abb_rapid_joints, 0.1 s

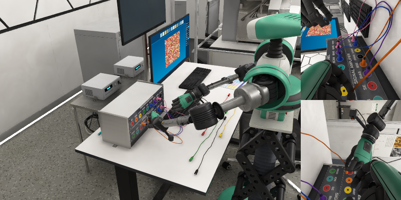R joints 39 36 -66 105 16 -23 -22, 513 29 167, 82 13 -56, -1 98 21, 8, tips 18 30 106, 18 64 108, 6 43 74, -10 40 66, -21 39 60. L joints 81 51 -114 82 31 16 -12, 607 180 137, 81 -10 -58, 4 99 -11, 0, tips 18 -40 107, 19 -52 109, 6 -45 62, -10 -43 56, -22 -42 51. Torso joints 373. Base. Camera -37 1357 1031, 41 -78 -48, -90 -43 -6
T_ROB_R: MoveAbsJ [39.2,36.4,-65.9,105.3,15.5,-22.6,-22.1], vmax, fine, tool0;
T_ROB_R: g_MoveTo 8.4;
T_ROB_R: Set_thumb [17.6,30.3,106.2];
T_ROB_R: Set_index [17.8,63.9,107.8];
T_ROB_R: Set_middle [5.8,43.5,73.8];
T_ROB_R: Set_ring [-9.5,40.0,65.7];
T_ROB_R: Set_little [-21.1,39.0,59.8];
T_ROB_L: MoveAbsJ [81.0,50.8,-114.3,82.0,31.0,15.7,-11.8], vmax, fine, tool0;
T_ROB_L: g_MoveTo 0.0;
T_ROB_L: Set_thumb [17.9,-39.6,107.0];
T_ROB_L: Set_index [19.0,-51.9,108.6];
T_ROB_L: Set_middle [6.2,-45.1,62.5];
T_ROB_L: Set_ring [-10.0,-43.2,56.0];
T_ROB_L: Set_little [-21.8,-41.6,51.0];
Set_torso [373.5];
Set_base [0.0,0.0,0.0];

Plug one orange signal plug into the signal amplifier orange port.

T_ROB_R: MoveAbsJ [48.4,35.3,-72.4,94.2,25.7,-12.4,-24.2], vmax, fine, tool0;
T_ROB_R: g_MoveTo 8.3;
T_ROB_R: Set_thumb [17.7,30.2,106.2];
T_ROB_R: Set_index [17.6,63.1,107.9];
T_ROB_R: Set_middle [5.8,43.7,74.1];
T_ROB_R: Set_ring [-9.6,39.9,65.7];
T_ROB_R: Set_little [-20.9,39.0,59.8];
T_ROB_L: MoveAbsJ [77.7,51.8,-109.1,83.0,31.6,13.5,-16.7], vmax, fine, tool0;
T_ROB_L: Set_thumb [18.6,-48.5,101.7];
T_ROB_L: Set_index [21.2,-43.4,103.2];
T_ROB_L: Set_middle [6.2,-45.1,62.4];
T_ROB_L: Set_ring [-10.2,-43.1,55.6];
T_ROB_L: Set_little [-21.2,-40.8,51.7];
Set_base [-0.2,0.0,0.0];
